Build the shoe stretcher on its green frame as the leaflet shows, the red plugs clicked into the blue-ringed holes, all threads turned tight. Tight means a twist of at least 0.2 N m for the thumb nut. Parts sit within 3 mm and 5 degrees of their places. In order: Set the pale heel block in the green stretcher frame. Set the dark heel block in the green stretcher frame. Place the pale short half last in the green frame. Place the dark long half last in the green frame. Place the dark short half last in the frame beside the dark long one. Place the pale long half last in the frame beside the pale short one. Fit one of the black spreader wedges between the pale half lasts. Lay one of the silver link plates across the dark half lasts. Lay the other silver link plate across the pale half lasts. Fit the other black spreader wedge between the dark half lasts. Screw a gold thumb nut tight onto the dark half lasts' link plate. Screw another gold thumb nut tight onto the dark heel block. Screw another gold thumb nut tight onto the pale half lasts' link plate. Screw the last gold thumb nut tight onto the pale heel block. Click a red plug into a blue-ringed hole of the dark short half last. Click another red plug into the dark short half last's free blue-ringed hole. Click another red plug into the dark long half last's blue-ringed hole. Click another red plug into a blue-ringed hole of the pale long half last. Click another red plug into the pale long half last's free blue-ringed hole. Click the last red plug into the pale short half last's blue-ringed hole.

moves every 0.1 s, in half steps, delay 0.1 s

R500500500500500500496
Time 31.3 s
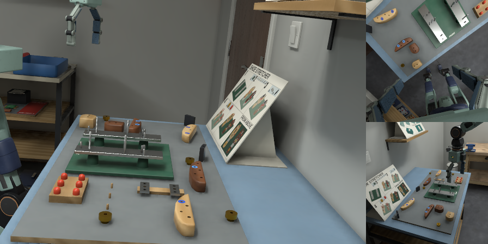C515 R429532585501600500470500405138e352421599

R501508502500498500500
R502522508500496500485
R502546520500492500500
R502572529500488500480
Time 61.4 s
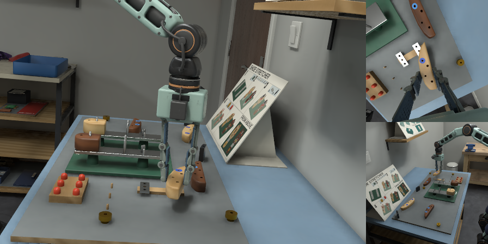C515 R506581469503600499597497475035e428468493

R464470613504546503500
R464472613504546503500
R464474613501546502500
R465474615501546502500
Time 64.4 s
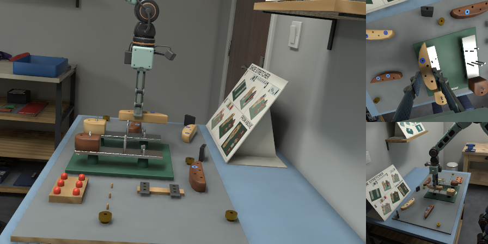C515 R477572557501600499508499400035e412445545

R498512501
R500512500
R500512500
R500510500
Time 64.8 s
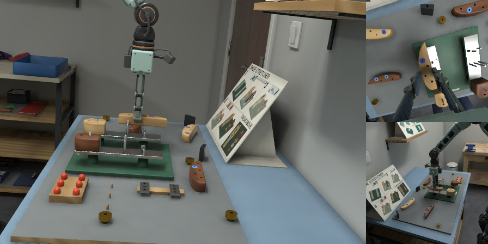C515 R477575557500600499508499400035e413446546

R500510500
R500510500
R500512500
R500512500
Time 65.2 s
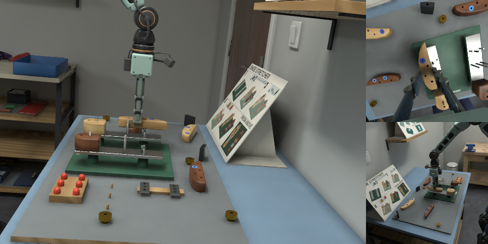C515 R477577557501600499508499400035e414447546

R500510500
R500510500
R500510500
R500512500
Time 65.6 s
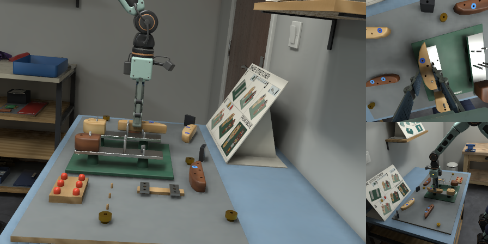C515 R477580557501600499508499400035e415448546

R500510500
R500508500
hold
hold
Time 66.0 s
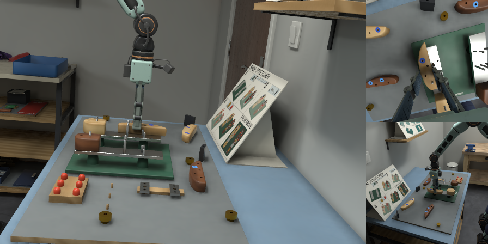C515 R477581557501600499508499400035e416449546

R500502500500500500510
hold
R500500500
hold
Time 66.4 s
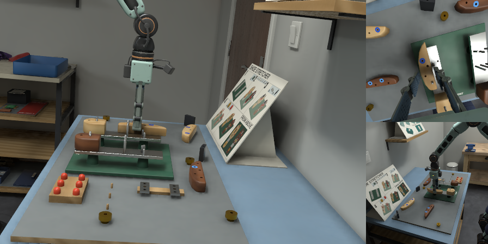C515 R477581557500600499508499400046e416449546

hold
hold
R500486500
R503472496500498500500
R520464473501480502500
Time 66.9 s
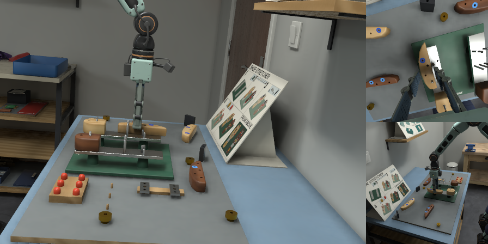C515 R477578557501600499509499400046e415448546

R542466447501460502500
R559482424503444501500
R567500413502434499503
R572512406500430500500
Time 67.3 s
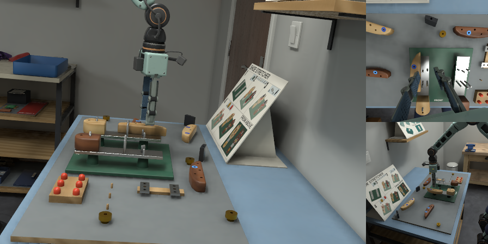C515 R489574543500600500546500411046e420450534

R572518406500428500500
R571520409502428499500
R573520408502428499500
R571522409501430497500
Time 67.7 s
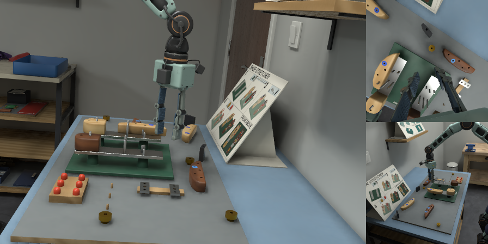C515 R505578523500600500585500448049e430462519

R567524413501434497500
R559522424501440497500
R551520435499450498503
R538518452499462498500
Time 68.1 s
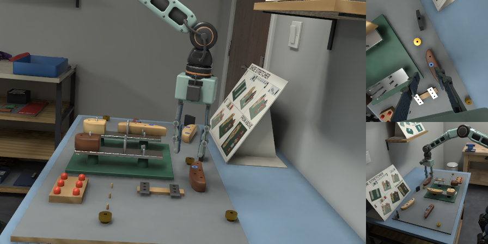C515 R518583506500600500599500490050e437479508

R527518467501472497500
R516516480501484497500
R509514491499494498500
R504510498
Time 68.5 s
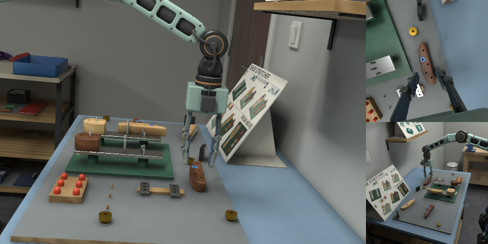C515 R522586501501600501600499504052e439487505

R501506502
hold
hold
R500500500
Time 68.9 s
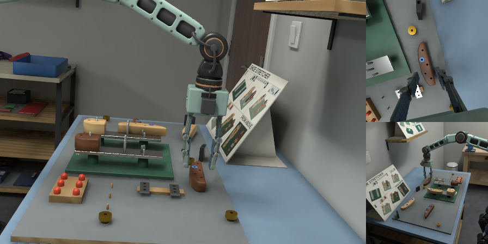C515 R522587501501600500600499504052e439487505

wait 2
R499514498500500500497
R497528495500500500495
R497532495
R499526498
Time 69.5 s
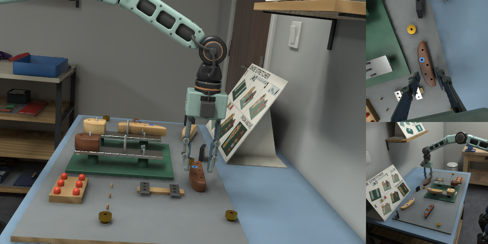C515 R522591500501600500600499504047e440489505

R500516500
R501508502
hold
hold
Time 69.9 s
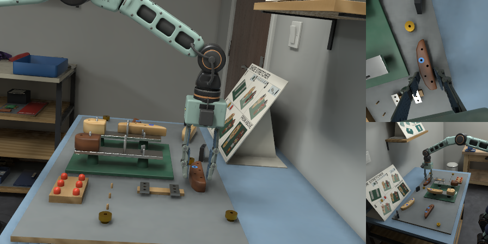C515 R522594500501600500600499504047e440491505

R500500500500500500478
hold
hold
hold
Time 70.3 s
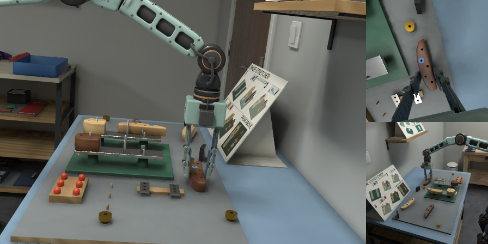C515 R522594500501600500600499504036e440491505

hold
hold
hold
hold
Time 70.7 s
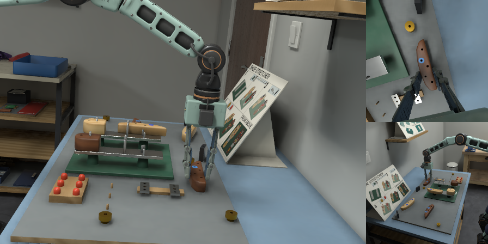C515 R522594500501600500600499504036e440491505

R495488503500506500500
R483472507500518500500
R460452519499542498500
R435440531500566500500
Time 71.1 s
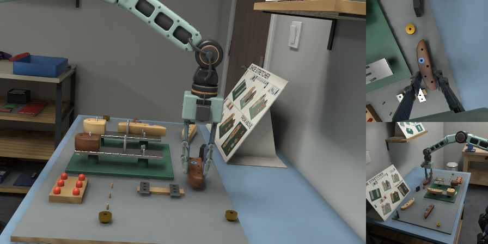C515 R518589502502600500599498488036e438481506

R416430539501586502500
R408430544501596502500
R404434546501598502500e440398560
R408440544500596504500
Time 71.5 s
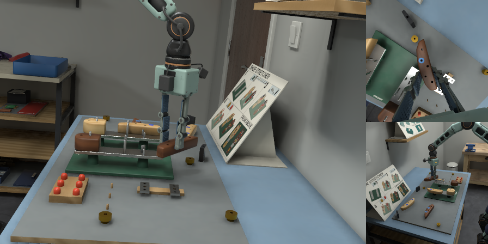C515 R498574511503600500569498428035e425454515

R417450541502588504500
R430464534502576504500
R444486526502558504500
R459502520499542503500
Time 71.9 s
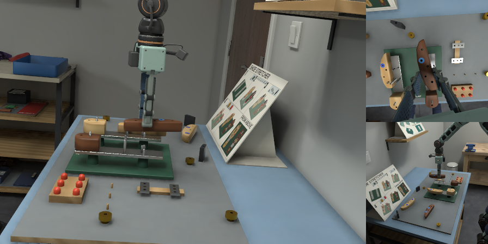C515 R483566518502600500519500402036e413442524

R479514512499524503500
R493516504501510502500
R498514501
R500506500
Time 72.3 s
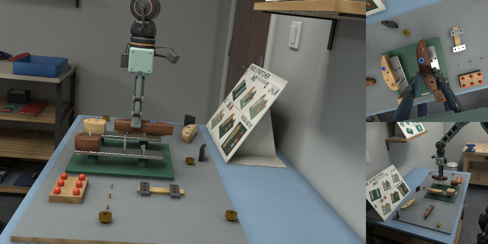C515 R480570519501600500507500400036e413442526

R501502502
hold
R500500500
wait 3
R500502500
R500506500
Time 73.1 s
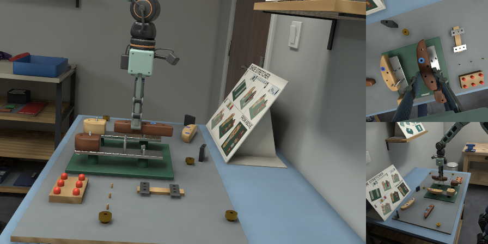C515 R480570520501600500507500400036e413443526

R502508499
R502508499
R500508500
R498510501
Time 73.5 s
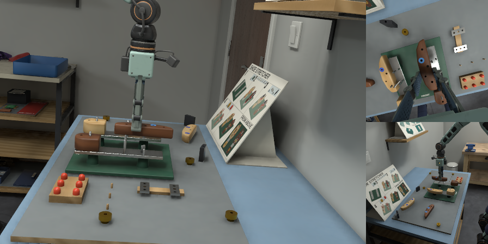C515 R480572519501600500507500400036e414444526

R500512500
R500512500
R500510500
R500510500
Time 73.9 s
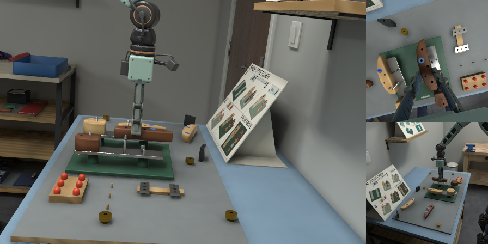C515 R480574520501600500507500400036e416445526

R500512500
R500510500
R500510500
R500510500
